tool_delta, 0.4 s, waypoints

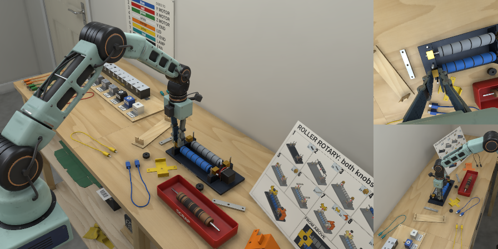R -15 816 1106, 1 100 0, 65 -1 -76, 17. Base. Camera 888, 1 56 83, 100 -2 0

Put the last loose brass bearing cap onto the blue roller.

R500500503500500500483 B500500500
